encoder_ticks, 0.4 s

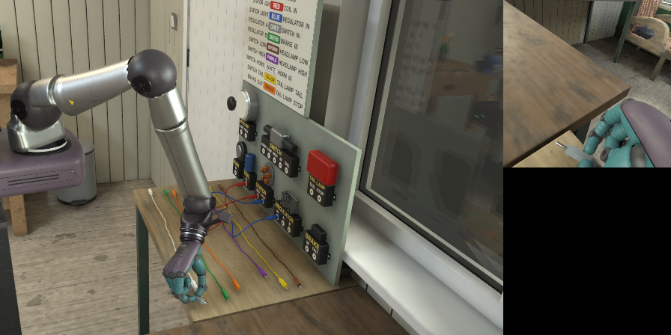R joints 54 69 18 100 89 -63 20, 305 -396 13, 13 -42 -90, -92 -39 5, 0, tips 18 34 106, 19 55 108, 7 44 68, -10 41 61, -21 40 55. Torso joints 754. Base. Camera -85 -1220 742, 49 78 -39, 86 -50 7
2665,2834,2257,3182,3055,1337,2279,0,18,34,106,19,55,108,7,44,68,-10,41,61,-21,40,55,754,0,0,2048

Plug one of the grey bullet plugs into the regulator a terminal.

2674,2798,2264,3209,3064,1333,2267,0,18,34,105,19,53,107,6,44,69,-10,40,61,-21,40,55,754,0,0,2048
